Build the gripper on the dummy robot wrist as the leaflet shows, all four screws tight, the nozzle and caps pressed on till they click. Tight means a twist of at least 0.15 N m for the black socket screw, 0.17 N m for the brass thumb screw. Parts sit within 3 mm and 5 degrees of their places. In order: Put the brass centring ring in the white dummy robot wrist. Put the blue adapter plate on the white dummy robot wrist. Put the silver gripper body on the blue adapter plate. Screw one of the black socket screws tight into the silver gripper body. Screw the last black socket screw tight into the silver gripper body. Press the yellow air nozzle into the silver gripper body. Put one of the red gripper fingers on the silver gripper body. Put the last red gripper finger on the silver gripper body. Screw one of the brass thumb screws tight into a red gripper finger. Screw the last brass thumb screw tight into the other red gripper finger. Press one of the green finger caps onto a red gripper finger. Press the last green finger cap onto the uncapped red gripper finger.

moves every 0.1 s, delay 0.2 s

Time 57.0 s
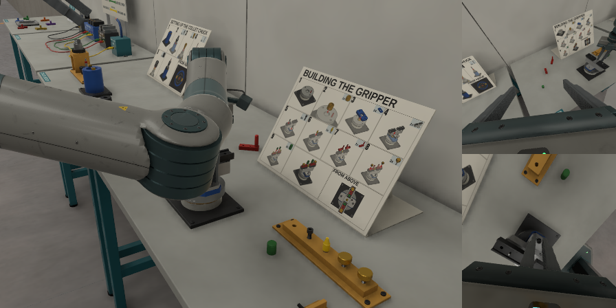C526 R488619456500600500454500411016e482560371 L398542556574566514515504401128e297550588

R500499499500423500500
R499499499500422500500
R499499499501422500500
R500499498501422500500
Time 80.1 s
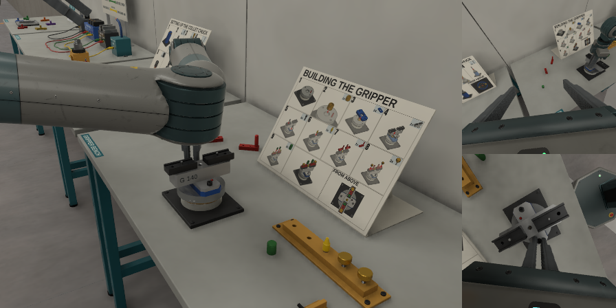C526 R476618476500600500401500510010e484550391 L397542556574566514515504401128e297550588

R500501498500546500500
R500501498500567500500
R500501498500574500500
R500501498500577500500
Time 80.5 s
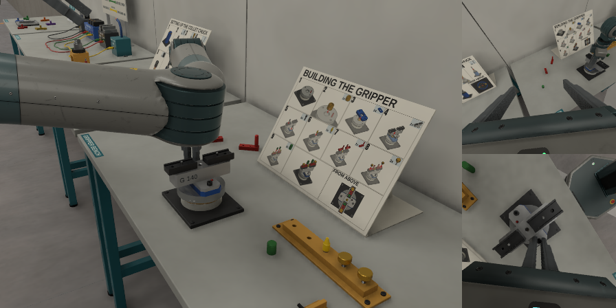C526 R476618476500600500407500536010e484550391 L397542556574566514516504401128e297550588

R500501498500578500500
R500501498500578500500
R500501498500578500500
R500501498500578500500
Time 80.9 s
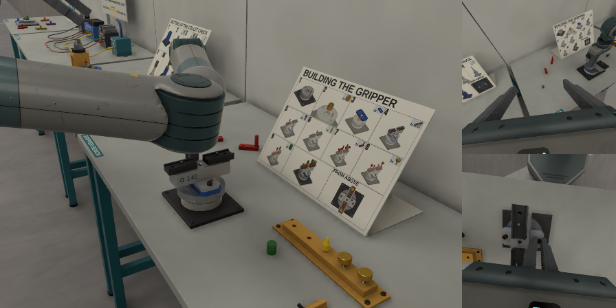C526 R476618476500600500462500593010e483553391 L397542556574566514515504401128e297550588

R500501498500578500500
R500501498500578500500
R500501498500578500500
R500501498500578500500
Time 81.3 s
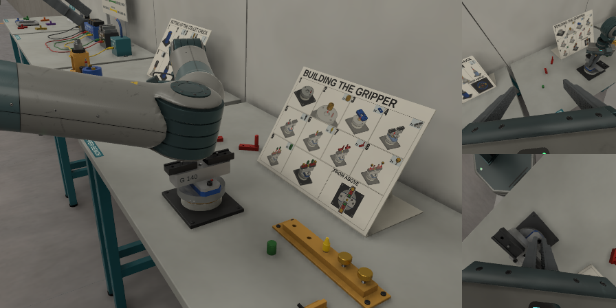C526 R476618476500600500543500590010e483556391 L397542556574566514515504401128e297550588

R500501498500578500500
R500501498500578500500
R500501498500578500500
R500501498500579500500
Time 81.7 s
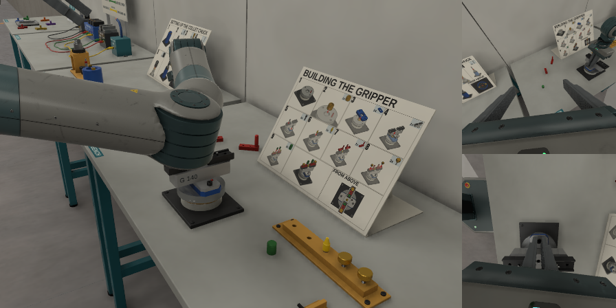C526 R476618476500600500596500528010e482559391 L397542556574566514515504401128e297550588

R500501498500579500500
R500501498500578500500e497511502
R500501498500578500500
R500501498500578500500
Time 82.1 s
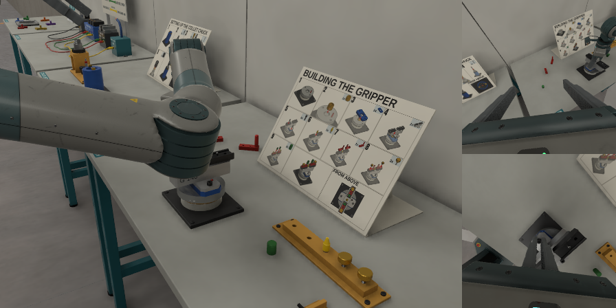C526 R476618476500600500585500448010e481563391 L397542556574566514516504401128e297550588

R500501498500578500500
R500501498500578500500
R500501498500578500500
R500501498500578500500
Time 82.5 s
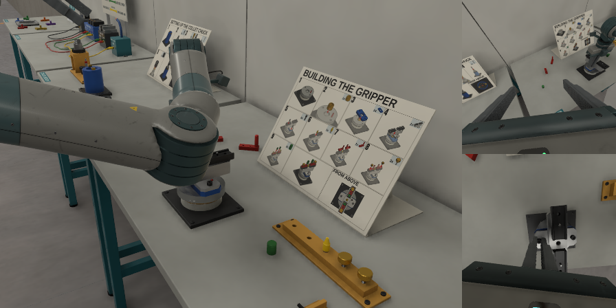C526 R476618476500600500518500402010e480566392 L397542556574566514515504401128e297550588

R500501498500578500500
R500501498500578500500
R500501498500574500514
R500501498500555500506
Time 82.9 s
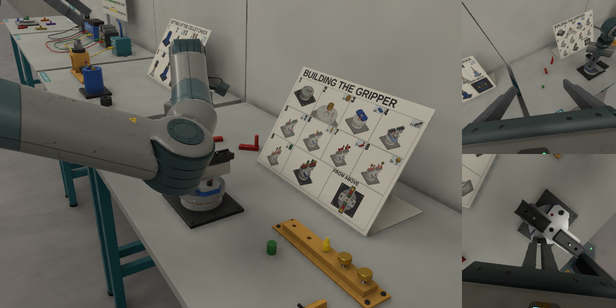C526 R476619476500600500440500420010e478571393 L397542556574566514515504401128e297550588

hold
hold
R499498499500500500500
R499498499500478500500e510475495
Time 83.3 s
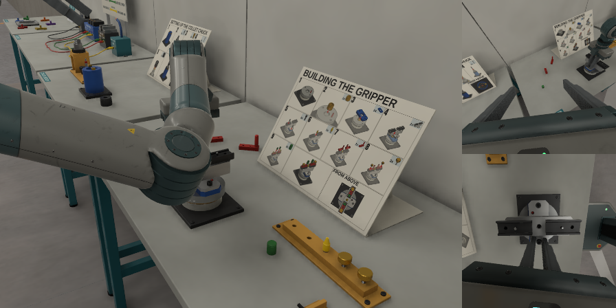C526 R476619476500600500406500465016e476576394 L398542556574566514515504401128e297550588

R499499499500455500500e514463493
R501498498500436500500
R500499498500427500500
R500499498500424501500
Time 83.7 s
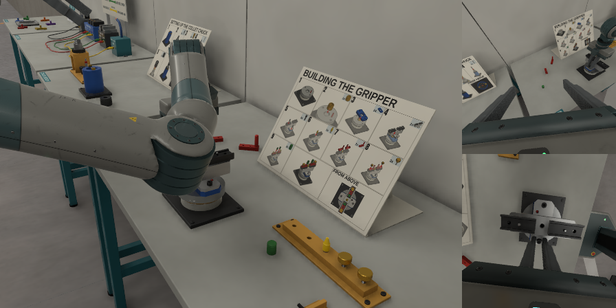C526 R476619476500600500418500443016e478571393 L398542556574566514515504401128e297550588

R499499499501423501500
R499499499501423501500
R500498499501423500500
R499499499501423500500
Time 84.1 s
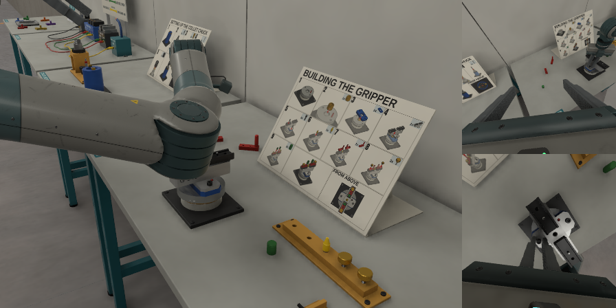C526 R476619476500600500485500401016e481564392 L398542556574566514515504401128e297550588

R500498499500423500500
R500499498500422500500
R500499498500422500500
R500499498501422500500
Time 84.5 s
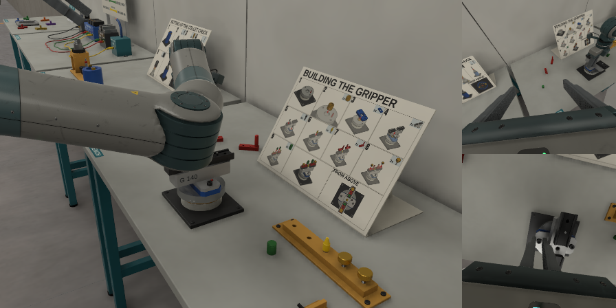C526 R476619476500600500563500422016e482560391 L397542556574566514515504401128e297550588

R500499499501423500500
R500499499500423500500
R500498499500423500500
R499499499500423500500
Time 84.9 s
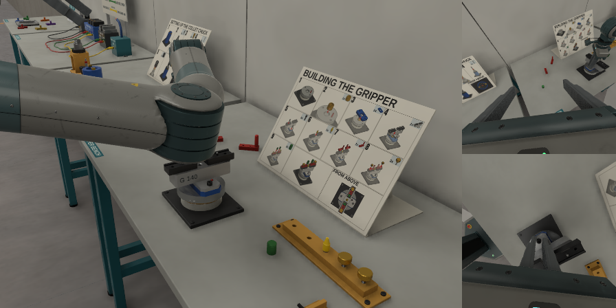C526 R476619476500600500600500495016e483557391 L398542556574566514516504401128e297550588

R499499499500423500500
R499499498500423500500
R500499498500422500500
R500499499500422501500
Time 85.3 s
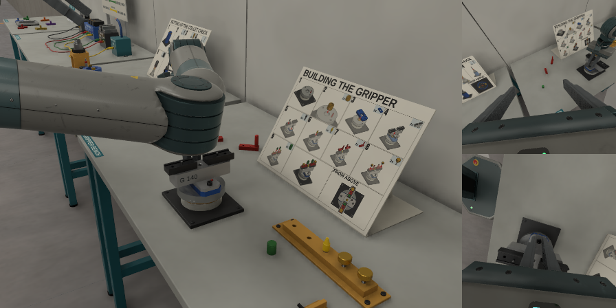C526 R476619476500600500571500571016e483554391 L398542556574566514515504401128e297550588

R500499499500422501500
R500499499500423500500
R499498499500423500500
R499498499501423500500
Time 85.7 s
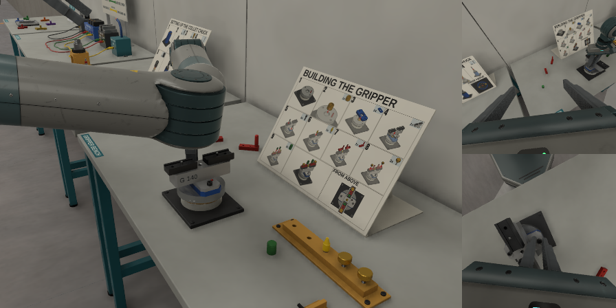C526 R476619476500600500495500600016e483551391 L398542556574566514515504401128e297550588

R499499499500423500500
R500499498500423500500
R500499499500427500500
R500499499500446500500
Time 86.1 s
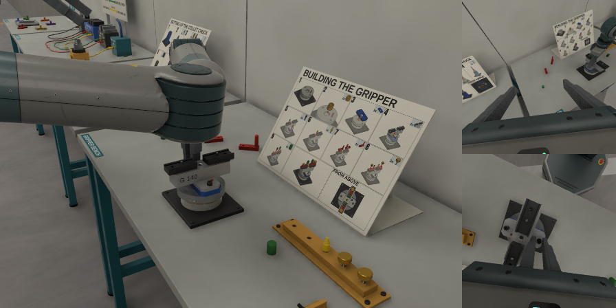C526 R476619476500600500423500563016e484549391 L397542556574566514515504401128e297550588

hold
R499499499500487500500
R499499499500496500484
hold
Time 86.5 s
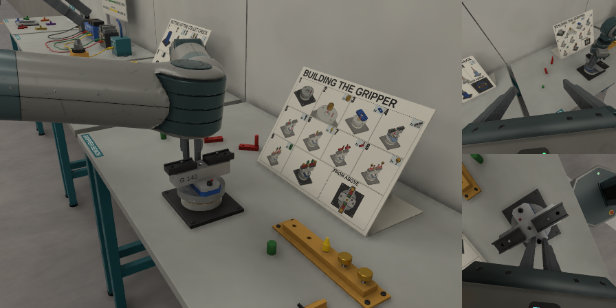C526 R476619476500600500401500512016e484548391 L398542556574566514515504401128e297550588

hold
hold
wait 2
R500500498501523500500e500500500
R500500499501547500500
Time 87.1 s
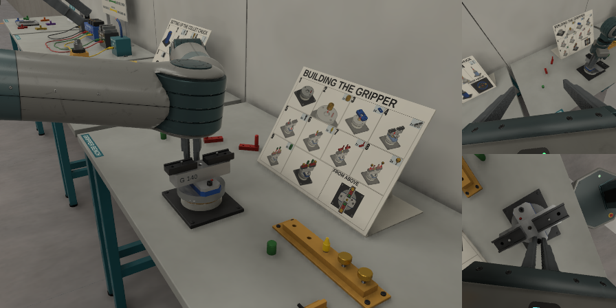C526 R476618476500600500401500510012e484547391 L398542556574566514515504401128e297550588

R500500499500566500500
R500500499500574500500
R500500499500576500500
R500500498500577500500
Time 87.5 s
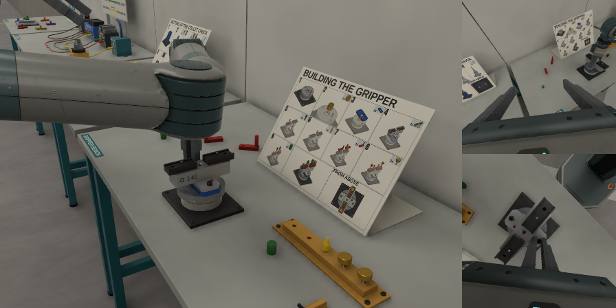C526 R476618476500600500416500554012e484548391 L397542556574566514515504401128e297550588

R500500498500577500500
R500500498500577500500
R500500498500578500500
R500500498500578500500
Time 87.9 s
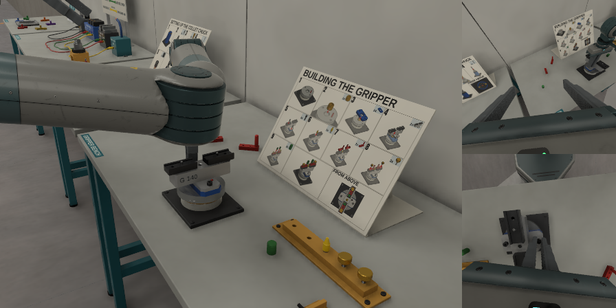C526 R476619476500600500483500598011e484550391 L397542556574566514516504401128e297550588

R500500498500578500500
R500500498499577500500
R500500498499577500500
R500500498499577500500
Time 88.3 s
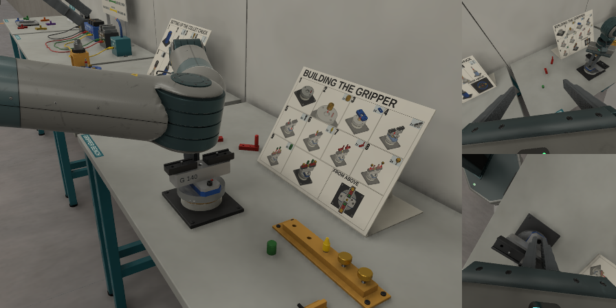C526 R476619476500600500562500579011e483553390 L397542556574566514516504401128e297550588

R500500498500578500500e499506501
R500500498500578500500
R500500499500578500500
R500500499500577500500
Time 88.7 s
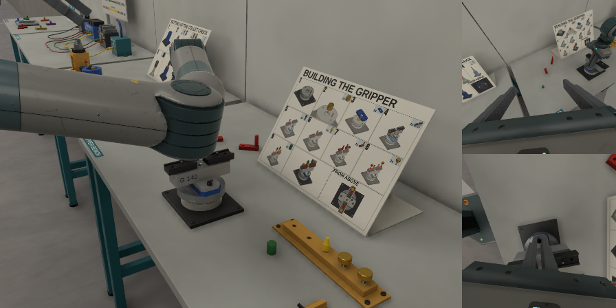C526 R476619476500600500600500507011e483555391 L397542556574566514515504401128e297550588

R500500499500577499500
R500500499500577499500
R500500499500577499500
R501500499500578500500
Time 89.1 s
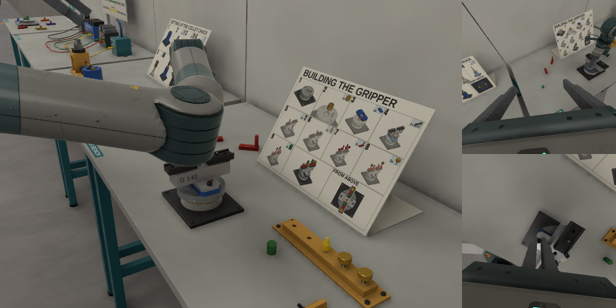C526 R476619476500600500572500431010e482558391 L397542556574566514515504401128e297550588

R501500498500578500500
R501500498500578500500
R501500498500577500500
R501500498500577500500
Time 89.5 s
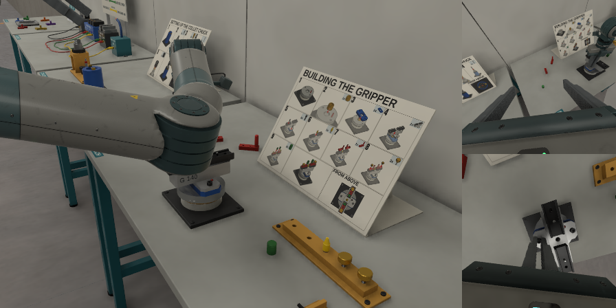C526 R476619476500600500497500400010e481561391 L397542556574566514515504401128e297550588

R501500498499577500500
R501500498499573500514
R500500498499554500506
R499500499500527500500
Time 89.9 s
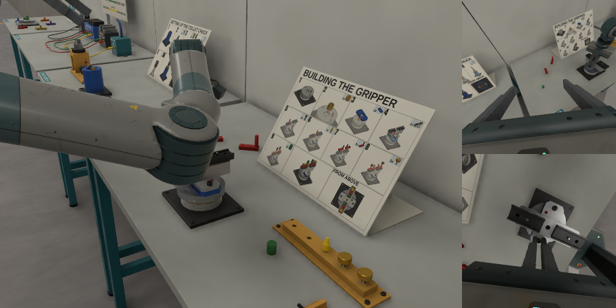C526 R476619476500600500424500435013e480566392 L397542556574566514516504401128e297550588

R499499499500490500500
R499499499500458500500
R500499499500437500500
R500498499501427500500
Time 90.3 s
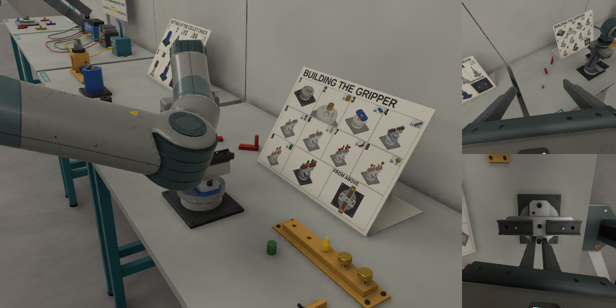C526 R476619476500600500410500457016e479568392 L398542556574566514515504401128e297550588

R500499498501424500500
R499499499501423500500
R499499499500422500500
R499499499500422500500
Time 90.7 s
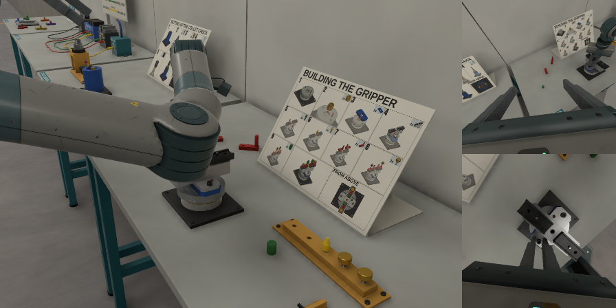C526 R476619476500600500465500406016e481564392 L398542556574566514515504401128e297550588

R500499499500423500500
R500499498501423500500
R500499498501423500500
R499499498501422500500
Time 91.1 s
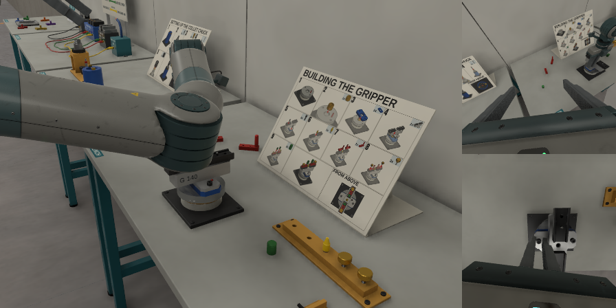C526 R476619476500600499546499411016e482560391 L397542556574566514515504401128e297550588

R500498499500423500500
R500499499500423500500
R500499499500423500500
R500499499500422500500
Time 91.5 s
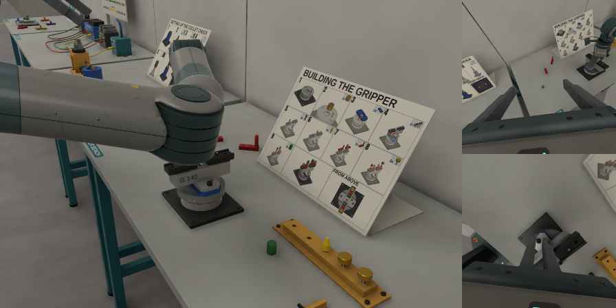C526 R476619476500600500597500474016e482557391 L398542556574566514515504401128e297550588

R499499499500422500500
R499499499500423500500
R499499499500423500500
R500499499500423501500
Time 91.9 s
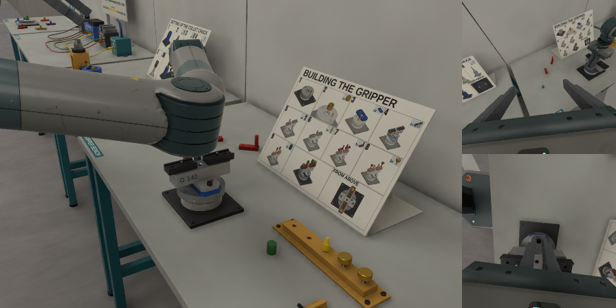C526 R476619476500600500584500555016e483554391 L398542556574566514515504401128e297550588

R500499499500423501500
R500499498500423500500
R499499498500422500500
R499499499500422500500
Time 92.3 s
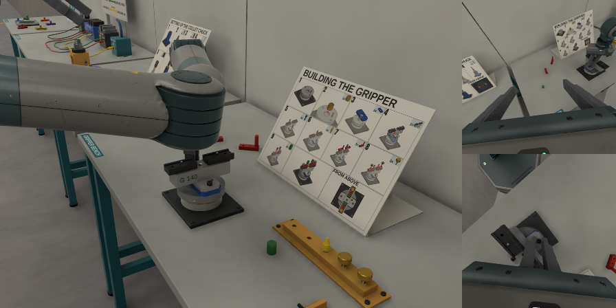C526 R476619476500600500516500599016e483552391 L397542556574566514515504401128e297550588

R499499499500422500500
R500499499500423500500
R500499499500423500500e501491501
R500499498500427500500
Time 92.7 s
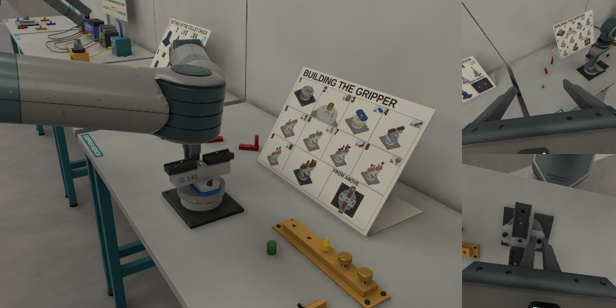C526 R476619476500600500437500578016e484550391 L397542556574566514515504401128e297550588

R500499499500446500500
hold
R499499499
R499499498500496500484
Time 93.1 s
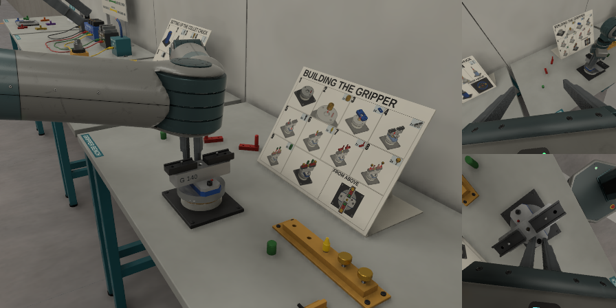C526 R476619476500600500401500517016e484547391 L398542556574566514515504401128e297550588

hold
R500499498
hold
hold
hold
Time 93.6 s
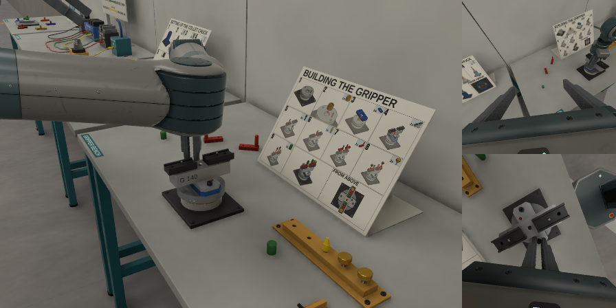C526 R476619476500600500400500510011e484547391 L397542556574566514516504401128e297550588

R500499498500524500500
R500500498500547500500
R500500498500566500500
R500500498500574500500
R500500499500576500500
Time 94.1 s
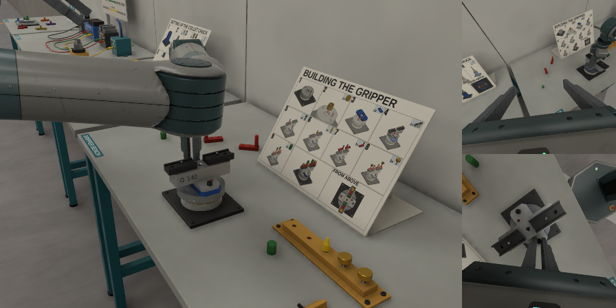C526 R476619476500600500404500528011e484547391 L397542556574566514516504401128e297550588

R500500499500577500500
R500500499500578500500
R501500498500578500500
R501500498500578500500
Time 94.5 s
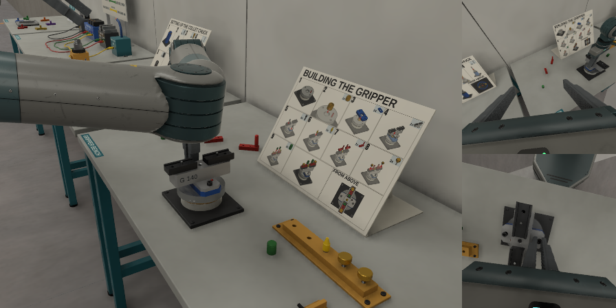C526 R476619476500600500453500588010e484549391 L397542556574566514515504401128e297550588

R501500498500578500500
R501500498500578500500
R501500498500578500500
R500500498500577500500e499505501
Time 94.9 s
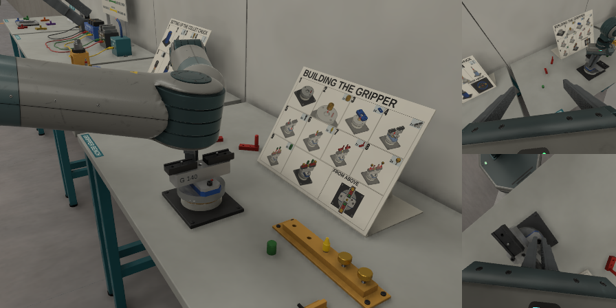C526 R476619476500600500534500594010e483552391 L397542556574566514515504401128e297550588

R500500498499577500500
R500500498499577500500
R500500498499578500500
R500500498499578500500
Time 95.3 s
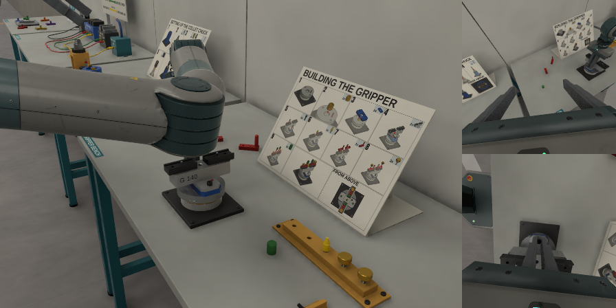C526 R476619476499600500593500538010e483554390 L397542556574566514515504401128e297550588

R500500498499578500500
R500500498500578500500
R500500498500577500500
R500500498500577500500
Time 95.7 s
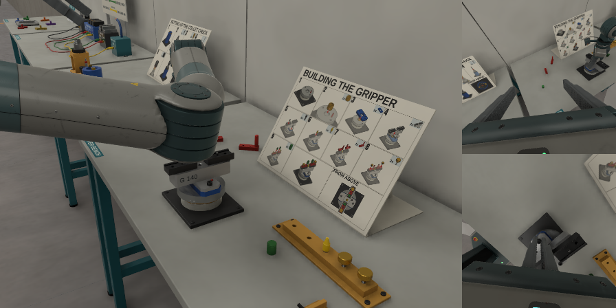C526 R476619476500600500590500456010e482557391 L397542556574566514515504401128e297550588

R500500498499577500500
R500500498499578500500
R500500498499578500500
R500500498500578500500
